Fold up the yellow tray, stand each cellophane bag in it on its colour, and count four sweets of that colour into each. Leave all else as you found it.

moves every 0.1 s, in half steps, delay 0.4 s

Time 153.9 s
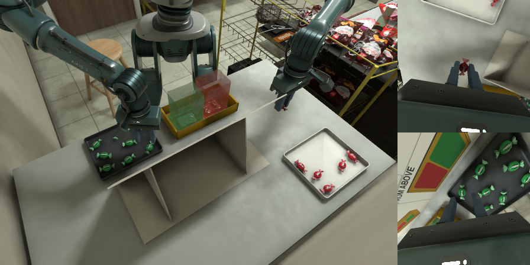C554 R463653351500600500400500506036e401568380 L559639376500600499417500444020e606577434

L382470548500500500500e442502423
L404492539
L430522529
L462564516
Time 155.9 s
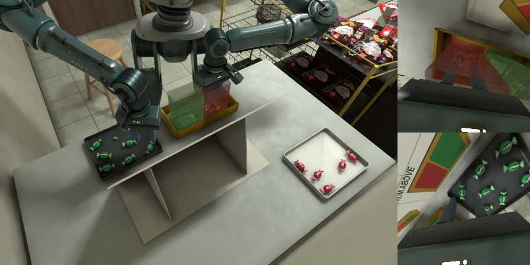C554 R463653351500600500400500506036e401568380 L514654394500600500417500444032e587592414

L565432465500472500500e542460531
L599464449500458500500
L617480439500452500500
L624486435502448501500
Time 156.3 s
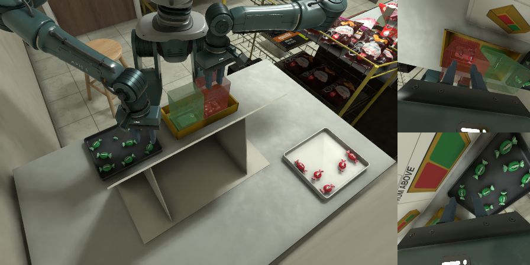C554 R463653351500600500400500506036e401568380 L515632393500600500418500443039e589580412

L623486433500448500500
L624488432500446500500
L624492432500446500500
L617506425498444499500
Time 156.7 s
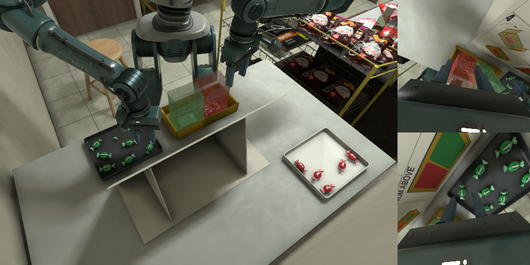C554 R463653351500600500400500506036e401568380 L536624382500600500439500421053e601575424

L603526416499440497500
L575558408501440498500
L548586402501442498500
L526602403499444497500
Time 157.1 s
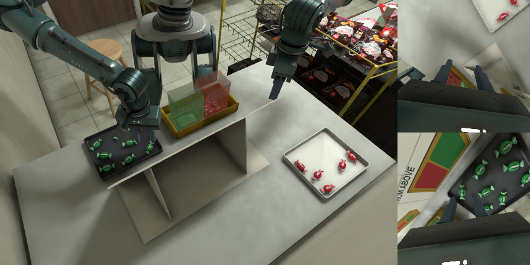C554 R463653351500600500400500506036e401568380 L562622368499600500474500403053e604574430

L516604408497446498500
L509592423497456498500
L505574439498466499500
L499542464498482499500
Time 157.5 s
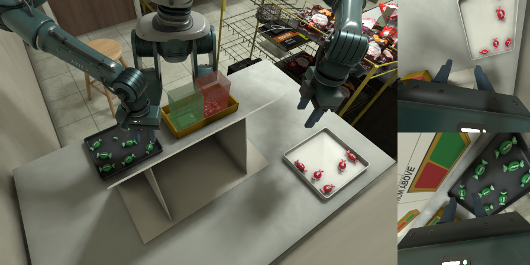C554 R463653351500600500400500506036e401568380 L577635349499600501517501401053e596579419

hold
hold
L498502499
hold
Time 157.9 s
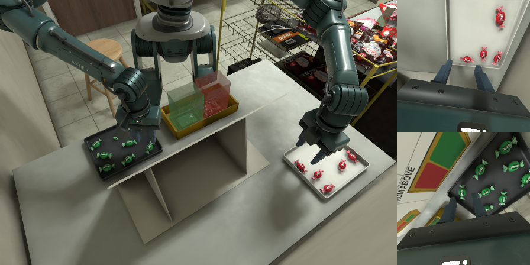C554 R463653351500600500400500506036e401568380 L580652335499600501545501411053e583585408

hold
L498520499
L500540500
L502552501
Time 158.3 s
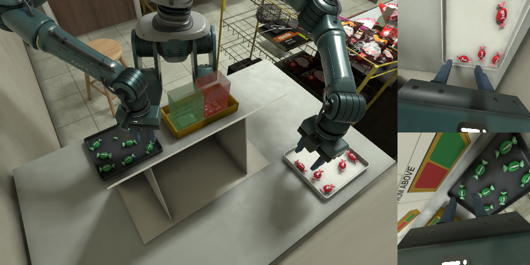C554 R463653351500600500400500506036e401568380 L579653334500600500545500411053e583585408

L500548500500500500496
L500532500
L498514499500500500496
L500502500500500500496
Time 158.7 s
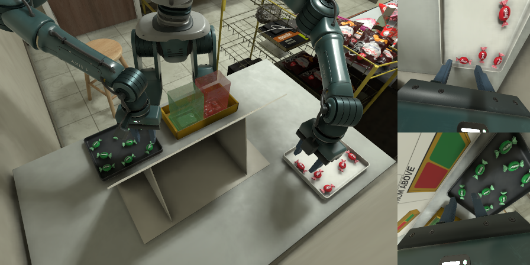C554 R463653351500600500400500506036e401568380 L579658334500600500545500411053e581588407

L500500500500500500496
L500500500500500500496
L500500500500500500496
hold
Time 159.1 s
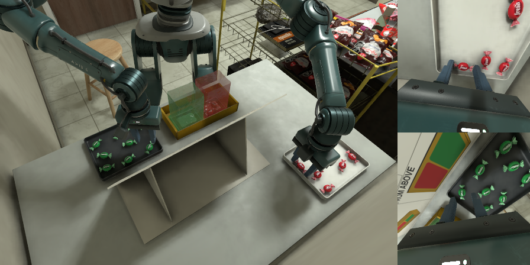C554 R463653351500600500400500506036e401568380 L579664334500600500545500411045e579590407

L500500500500500500496
hold
L500500500500500500505
hold
hold
hold
L502500501
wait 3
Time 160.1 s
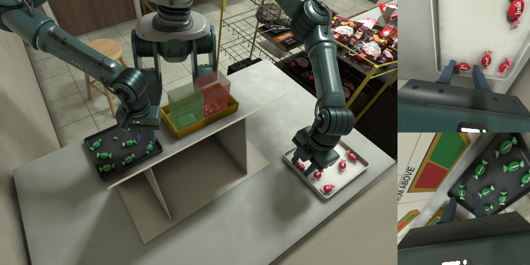C554 R463653351500600500400500506036e401568380 L579664334500600500545500411042e579590407

L501468503
L499432509500504500500
L496404533500520500500
L491396558500534500500e578452557
L489394576500546500500
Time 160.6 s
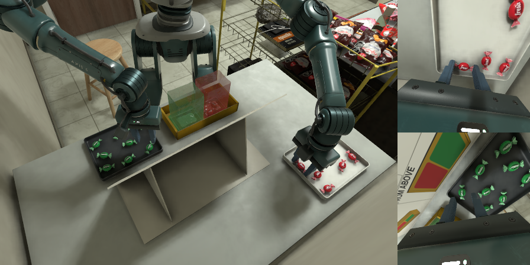C554 R463653351500600500400500506036e401568380 L579664334500600500545500411042e580589407

L485394587502552501500
L473402592502556501500
L455410593502560501500
L429438590503562499500
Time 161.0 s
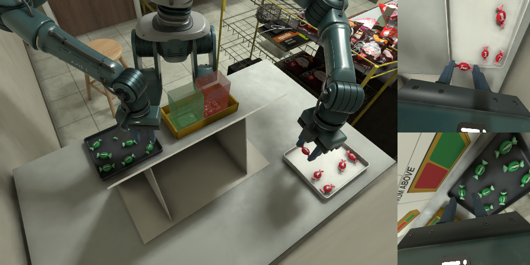C554 R463653351500600500400500506036e401568380 L578644342500600499530499405042e595580418

L406464585503562499500
L388490576502560501500
L381506569502556501500
L376514565502554501500
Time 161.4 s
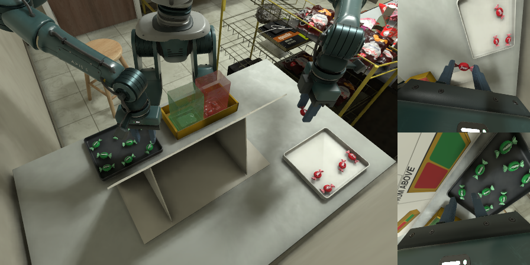C554 R463653351500600500400500506036e401568380 L571624361500600499490499401042e604573430

L374514564502554501500e469514452
L377514564502554501500e458510440
L379516563502552501500e445518434
L395528554502546501500e443526440
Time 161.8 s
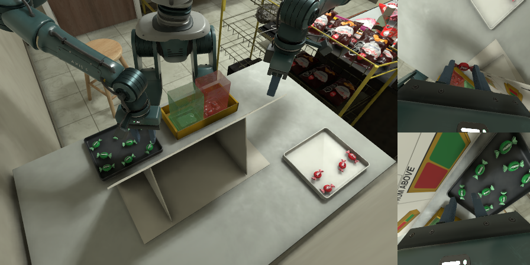C554 R463653351500600500400500506036e401568380 L548622376501600499450500413042e602575427

L418544543502536501500
L453574525500520500500
L482598510
L497606501
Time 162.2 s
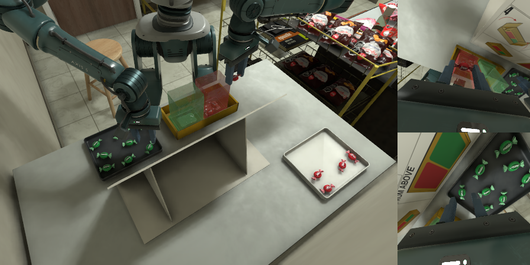C554 R463652351500600500400500506036e401568380 L523625390500600500421500438042e592579414

L501596498499500502510
L501566498499500502507
L503534499500500500500
L500512500
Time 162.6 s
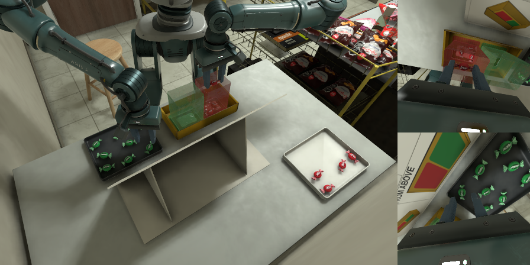C554 R463653351500600500400500506036e401568380 L514642394501600500414501448042e587588413

hold
L500500500
hold
hold
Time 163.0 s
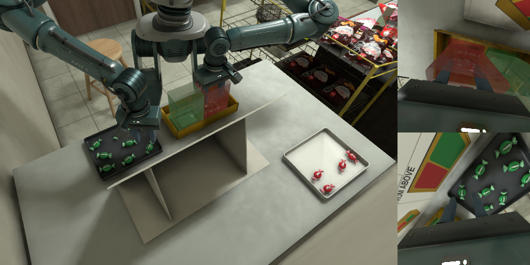C554 R463653351500600500400500506036e401568380 L515654394500600500414500449049e587593414

hold
R504500500501496498500 L500464500
R509500501500492500500 L500424500
R508500503500494500500 L501388498e507444481
L509374494
L535390470
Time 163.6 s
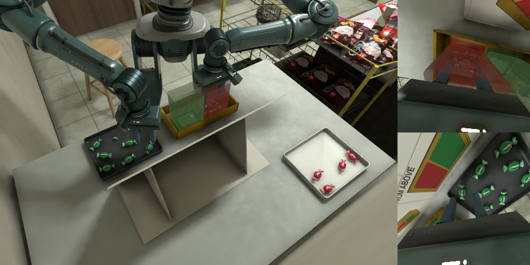C554 R463653351500600500400500506036e401568380 L515654394500600500414500449049e587592414

L567420447
L594444427
L602456418
L592466426
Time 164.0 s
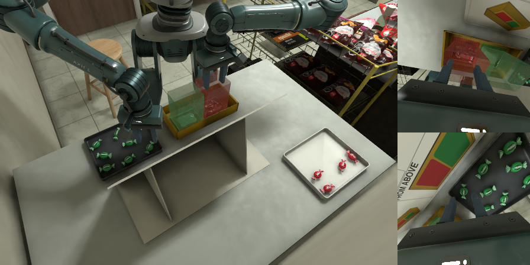C554 R465653351500600500400500502036e402568379 L516631393500600500414500449049e590580412

L571474443500500500500
L541486469
L515496488
hold
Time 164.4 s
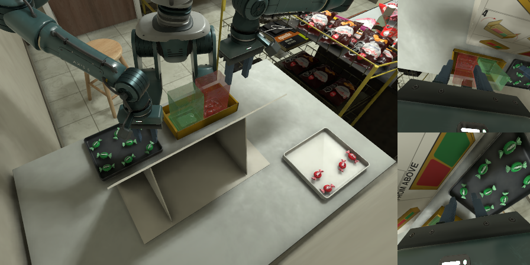C554 R465653351500600500400500503036e402568379 L535619378500600500414500448049e597573419

hold
R500520500500498500495
R501540498500496500500
R498552499500494500500
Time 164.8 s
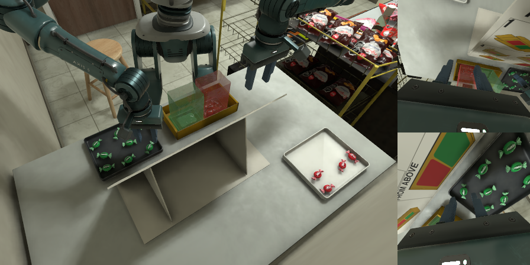C554 R465653351500600500400500503036e401568379 L542616372500600500414500449049e598572421

R498548499500494500496
R498532499
R500514500500498500496
hold
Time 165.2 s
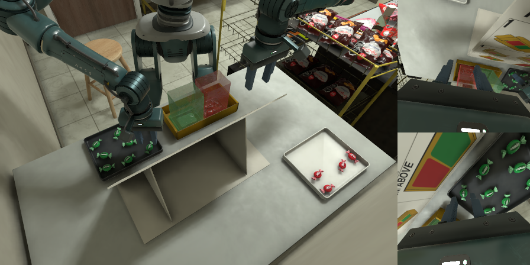C554 R465658351500600500400500501031e403572379 L542617372500600500414500449049e598572421

R500500500500500500496
hold
R500500500500500500496
R500494500e504492498
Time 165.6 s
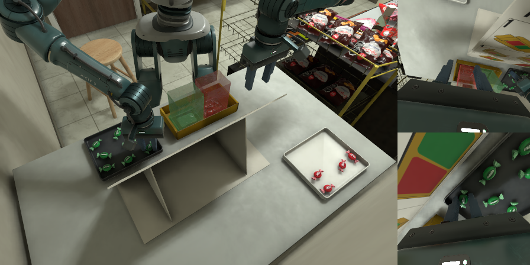C554 R464664351500600500400500498023e404575379 L542617372500600500414500449049e598572421

R502466501500500500496e497474498
R507430507500498500500e492458497
R523402524500494500500e492442497
R539386544500490500505
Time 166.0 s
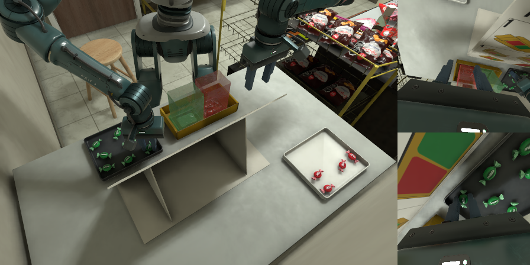C554 R464663351500600500400500498020e404575379 L542617372500600500414500449049e598572421

R552384559500486500500
R560392569502484501500
R572416584502482501500
R580444591502482501500e562466492
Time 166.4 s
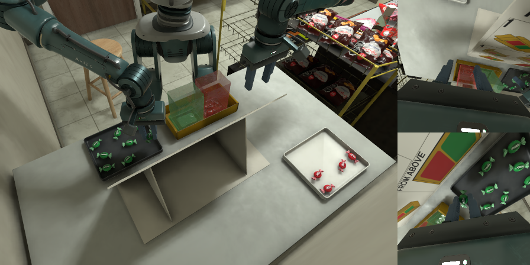C554 R469645355500600500400500494020e402564379 L542617372500600500414500449049e598573421

R573486582500486500500e565486491
R558526565501490498500e559510493
R533572538e538538493
R511600512e525552494
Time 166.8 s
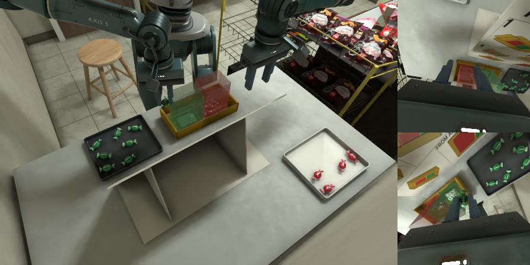C554 R483627372499600500402499482020e411554378 L542617372500600500414500449049e598572421

R500608500 L500498500
R498598499498500499512
R500564500
R500532500
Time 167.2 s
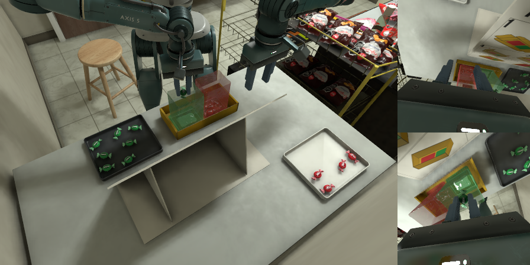C554 R491639381500600500403500478020e420560377 L542617372500600500414500449049e598572421

R501510498500500500500
hold
hold
hold
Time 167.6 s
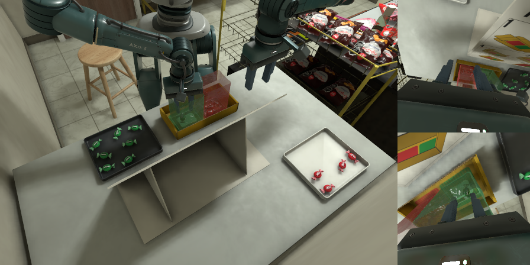C554 R491653381500600500403500478032e422568377 L542616372500600500414500449049e598572421

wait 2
R500468500
R500432500
R500396500e483436501
R494382498500496500504
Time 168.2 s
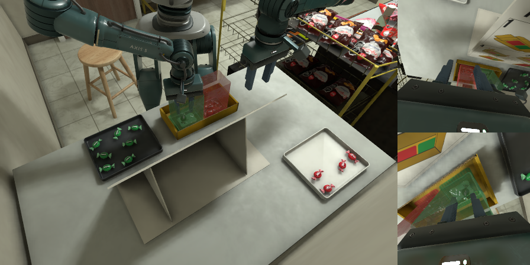C554 R491654381500600500403500478032e422569377 L542616372500600500414500449049e598572421

R472400485500478500500
R445436467502458501500
R415480448502432501500
R396512436499414502500e406508518
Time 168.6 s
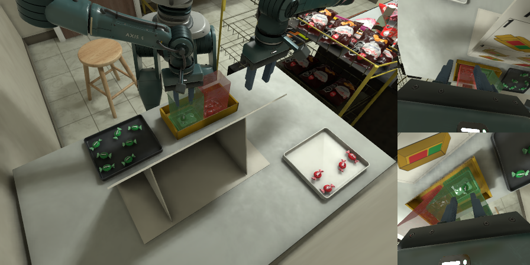C554 R491638381500600500403500477032e419558377 L542617372500600500414500449049e598572421

R391544436499404502500e411520521
R397564439499400502500e421532523
R406584443501402503500e443544518
R416592449501408503500e457546515
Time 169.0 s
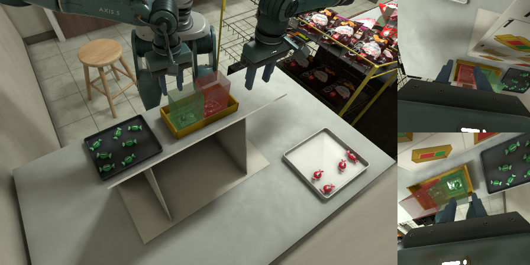C554 R478627373500600500417500444036e402555380 L542616372500600500414500449049e598572421

R431582459500422500500e467536515
R447564471500438500500
R471536482497464501500
hold
